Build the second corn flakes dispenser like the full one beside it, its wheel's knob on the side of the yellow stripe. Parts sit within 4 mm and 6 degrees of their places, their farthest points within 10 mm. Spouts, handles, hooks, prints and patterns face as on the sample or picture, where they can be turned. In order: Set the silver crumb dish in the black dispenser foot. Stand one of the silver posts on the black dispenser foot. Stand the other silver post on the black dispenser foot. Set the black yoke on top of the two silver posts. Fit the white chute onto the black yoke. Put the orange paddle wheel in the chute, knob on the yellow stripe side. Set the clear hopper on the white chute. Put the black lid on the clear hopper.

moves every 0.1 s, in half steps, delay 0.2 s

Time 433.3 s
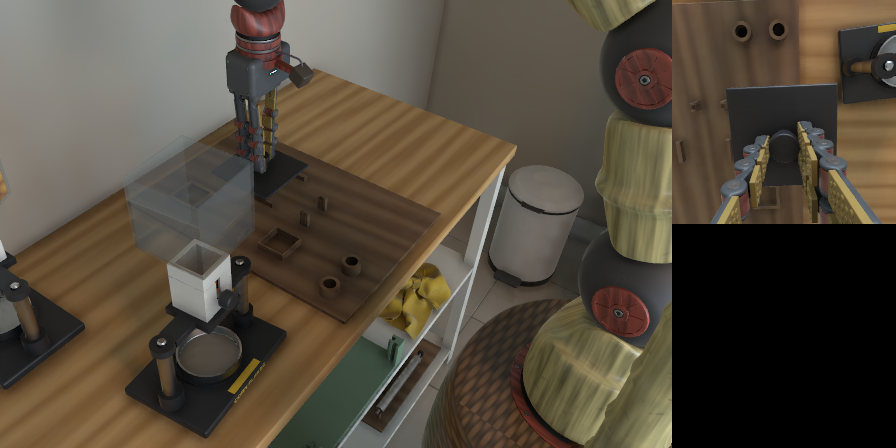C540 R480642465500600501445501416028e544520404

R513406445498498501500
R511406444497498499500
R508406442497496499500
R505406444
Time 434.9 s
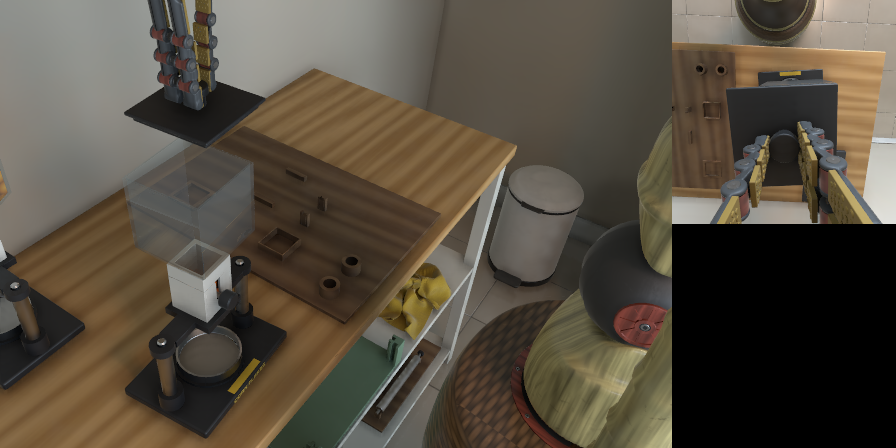C540 R465593414501600500452501412028e560504375

R506538500
R504524499
R504510499
R502502499
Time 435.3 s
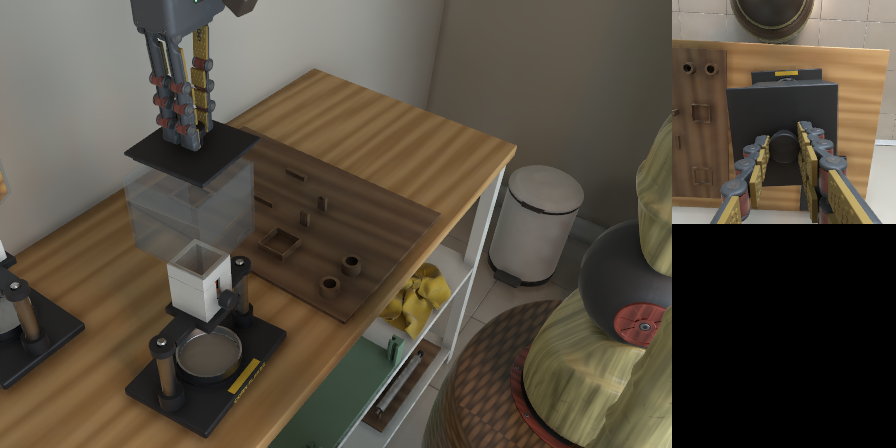C540 R465603414500600500452500412028e558505376

hold
hold
R504496501
hold
R506496500
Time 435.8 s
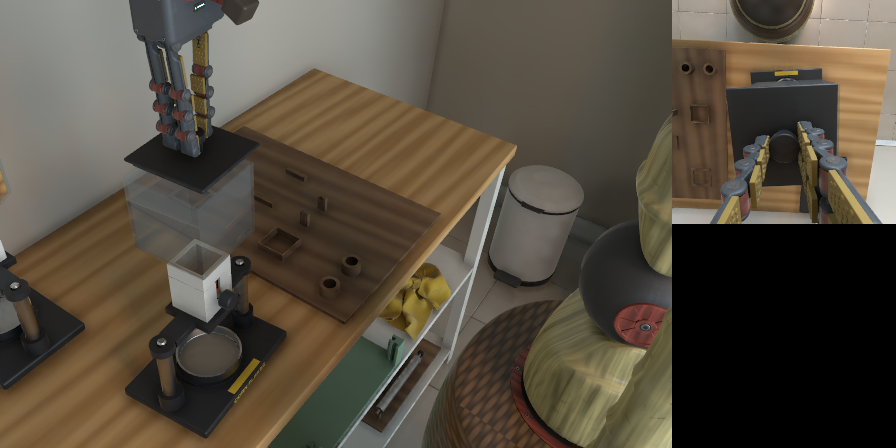C540 R465603414500600500452500412028e558506376

hold
R505496503
hold
hold
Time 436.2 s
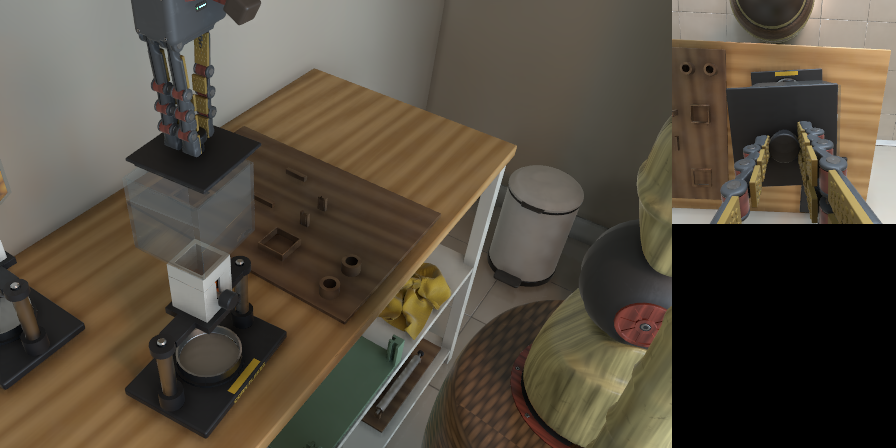C540 R465603414500600500452500412028e558506376

R504496499
R503496497
R500498494
R497500492
R497502492
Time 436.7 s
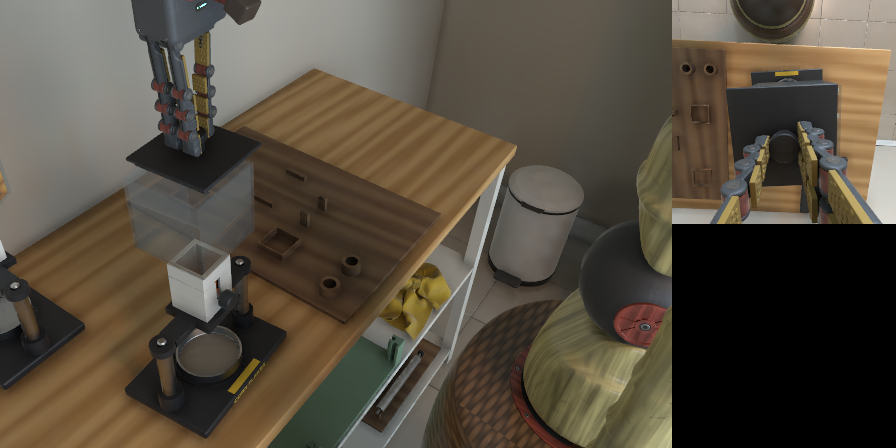C540 R465603414500600500452500412028e558506375

R500502494
R500500494
R500500494
R503504495
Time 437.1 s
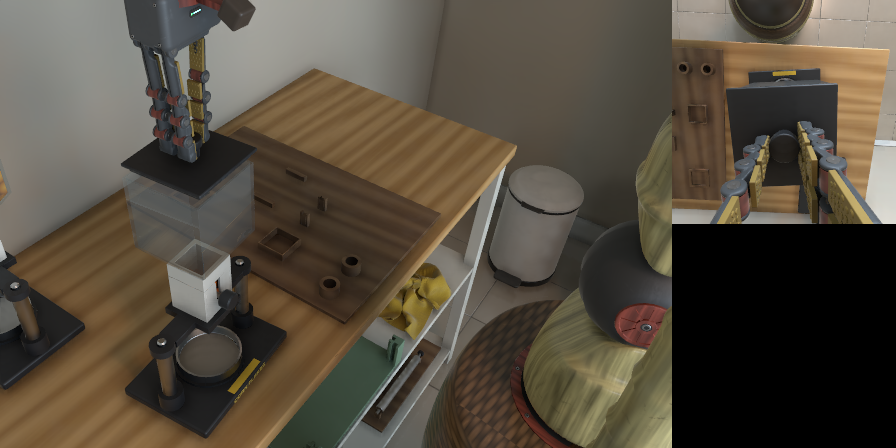C540 R464604412500600500452500412028e557506375

R504506499
R504506501
R504506501
R504508501
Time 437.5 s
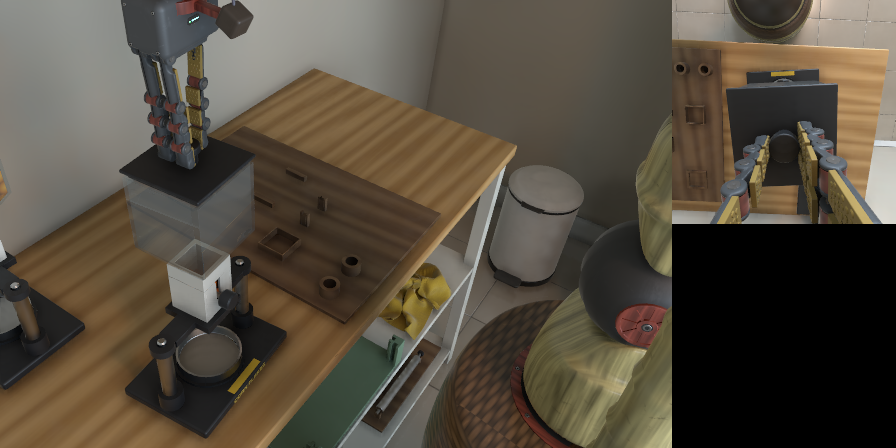C540 R463606411500600500452500412028e557506375

R504510501
R504512501
R504514501
R504516501
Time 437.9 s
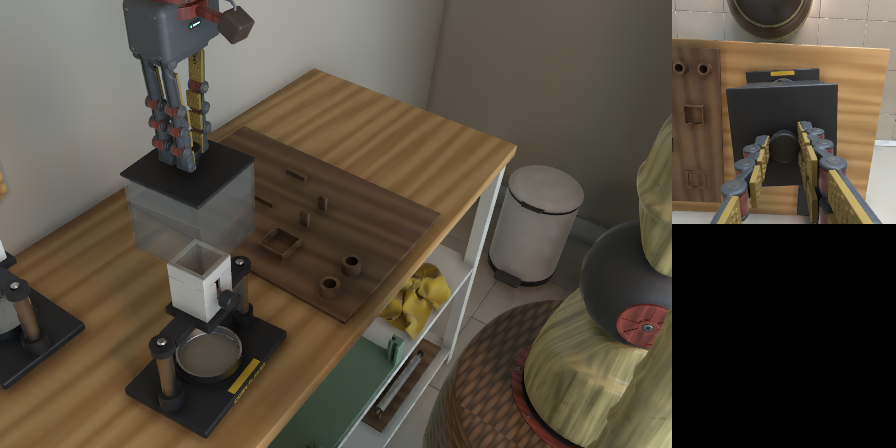C540 R463607411500600500452500412028e557506376

R504520501
R503496501500500500500
R504496499
hold
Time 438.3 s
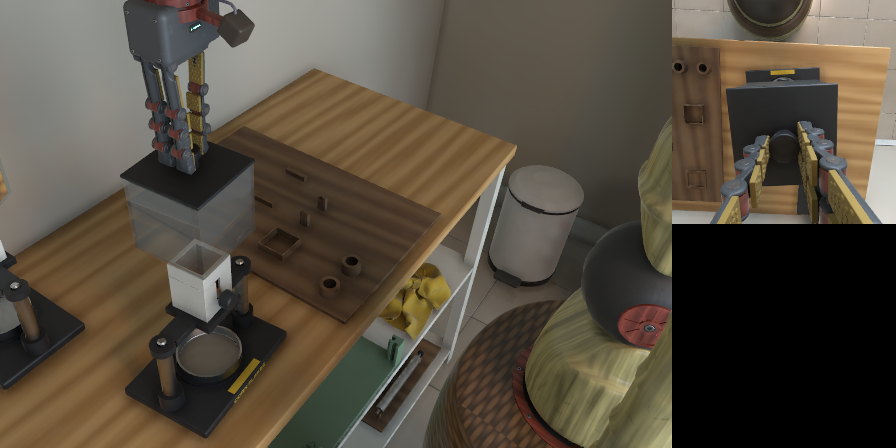C540 R463607411500600500452500412028e556506376

hold
hold
hold
hold
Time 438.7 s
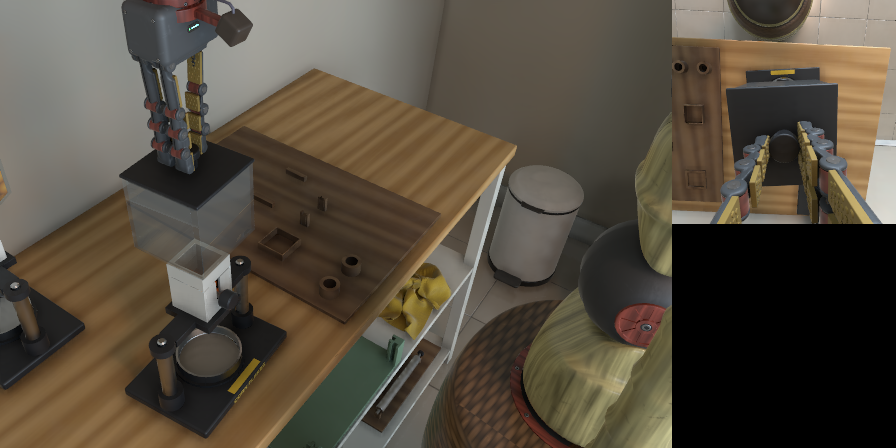C540 R463607411500600500452500412028e557506375

R504498501499500498517
hold
hold
hold
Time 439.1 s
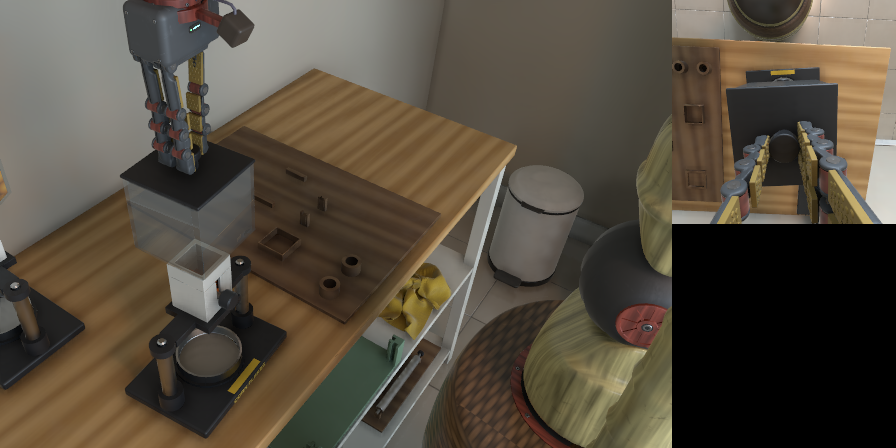C540 R463607411500600500452500412028e557506375

hold
hold
hold
hold
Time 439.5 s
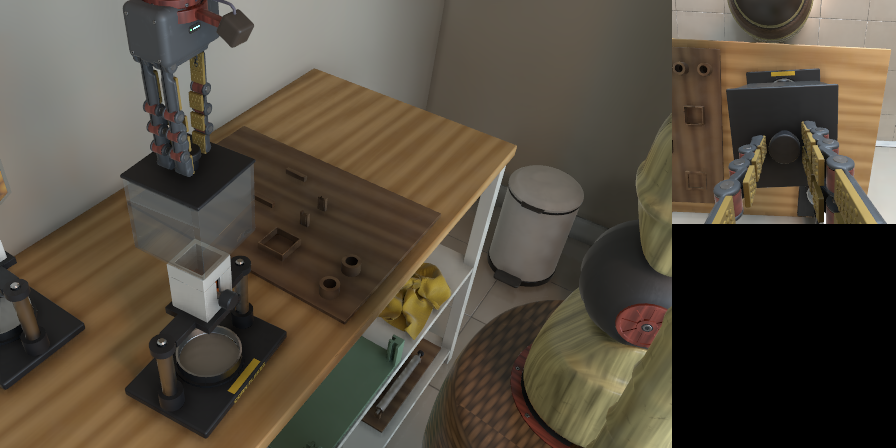C540 R464608411500600500452500412044e557506376

hold
R504486499
R504472499
R503458501
R504450501
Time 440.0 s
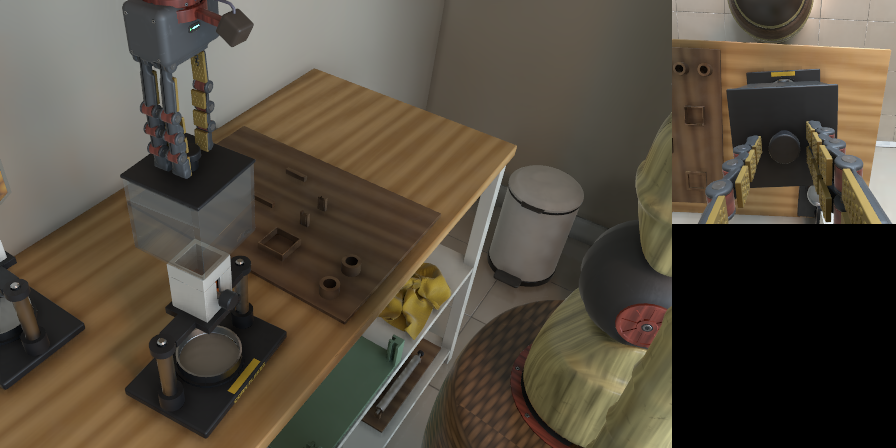C540 R463606411501600500452500412045e557506375

R514452497
R528462491
R539470485
R543476484
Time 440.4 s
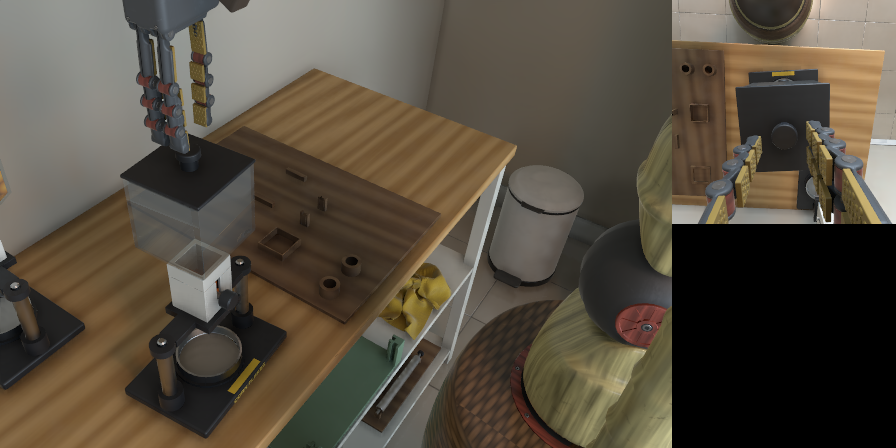C540 R465597411500600500452500412045e562504374

R538484487
R528492491
R515496495
hold
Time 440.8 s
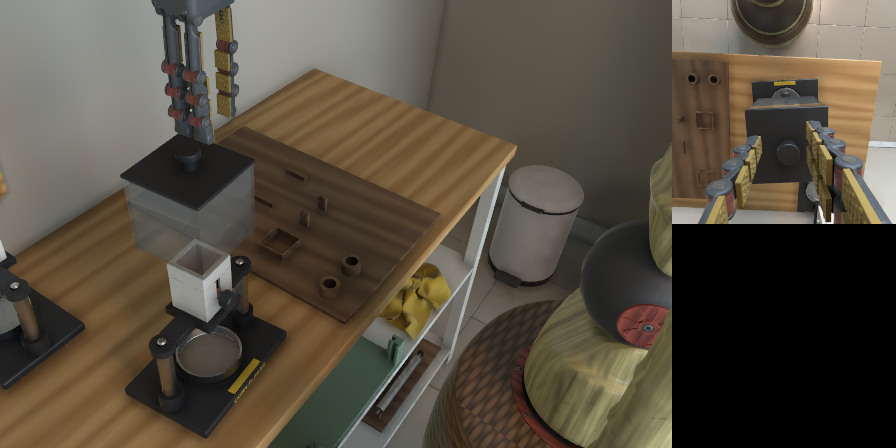C540 R473593407500600500452500412045e569503371

hold
hold
R506496500
hold
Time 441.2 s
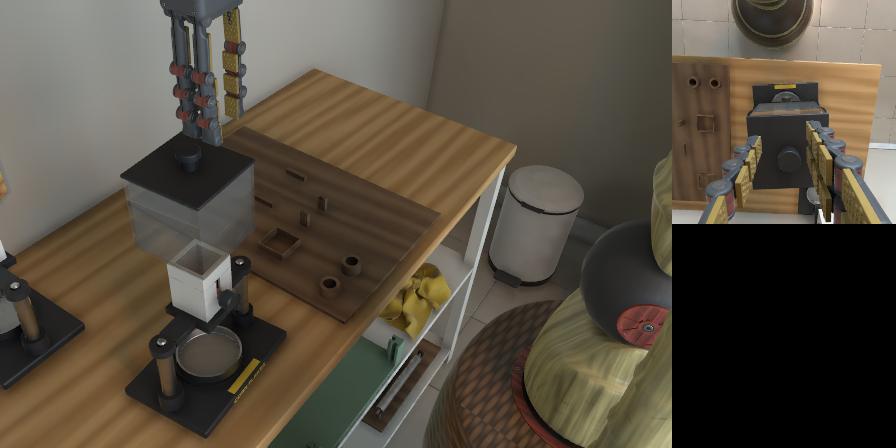C540 R474593407501600500452500412045e569503371

hold
hold
hold
hold
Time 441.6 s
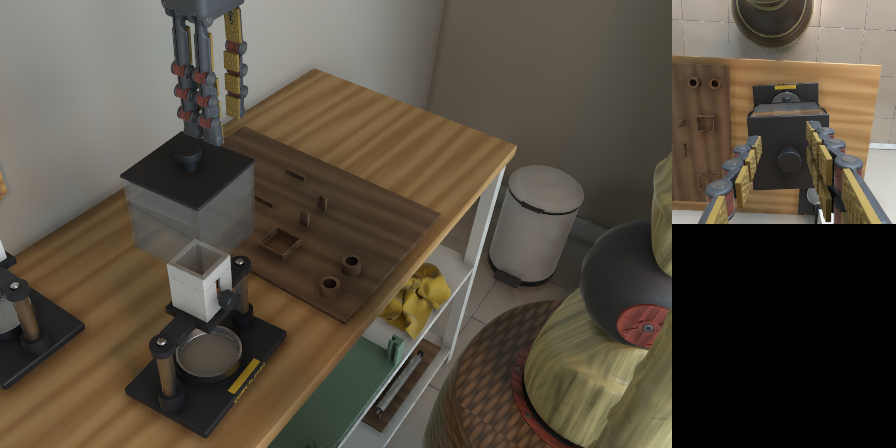C540 R474593407500600500452500412045e569503371

hold
hold
hold
hold
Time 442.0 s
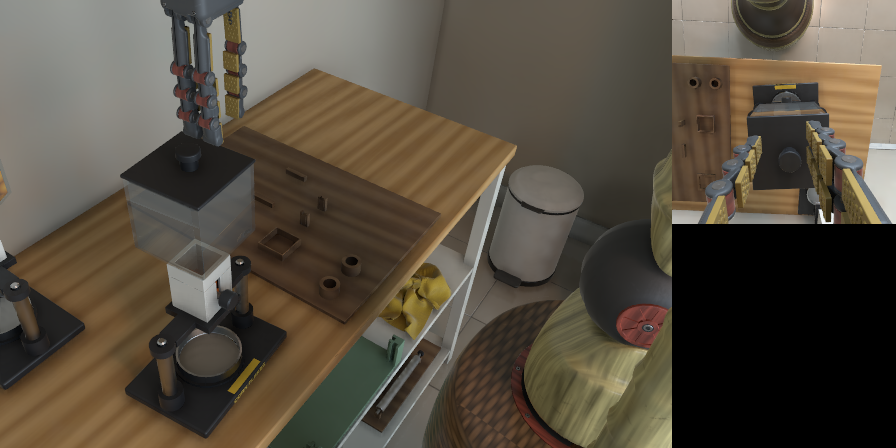C540 R474593407501600500452500412045e569503371

hold
hold
hold
hold
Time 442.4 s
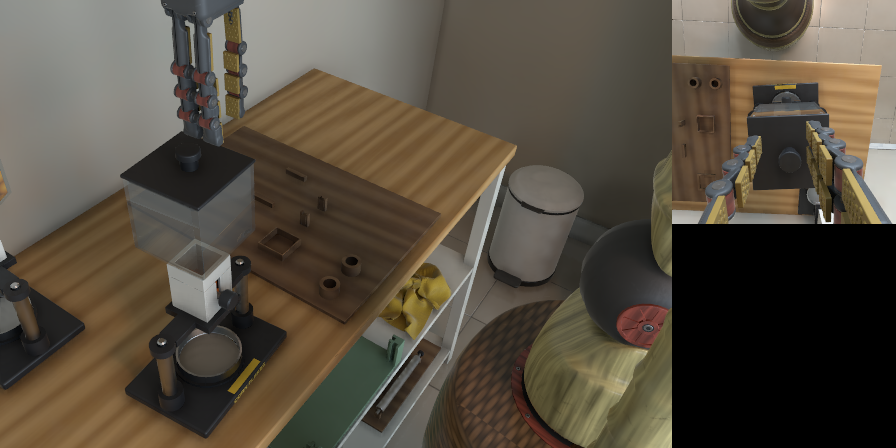C540 R474593407500600500452500412045e569503371

done
